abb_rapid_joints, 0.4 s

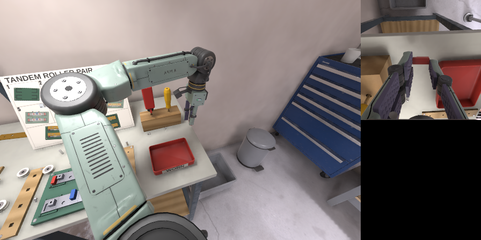R joints -26 114 85 101 -115 -98 15, 642 -203 89, -4 12 -99, -100 3 4, 25. Torso joints 601. Base. Head -18 43. Camera 235 -26 486, 70 -23 -68, -31 -95 0
MoveAbsJ [-25.5,113.6,84.8,101.1,-114.6,-97.6,15.0], vmax, fine, tool0;
g_MoveTo 25.0;
Set_torso [600.8];
Set_base [0.0,0.0,0.0];
Set_head [-17.9,42.5];

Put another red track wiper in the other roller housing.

MoveAbsJ [-40.4,113.7,77.3,117.8,-117.4,-98.4,-34.5], vmax, fine, tool0;
g_MoveTo 16.3;
Set_base [0.0,-0.1,0.0];
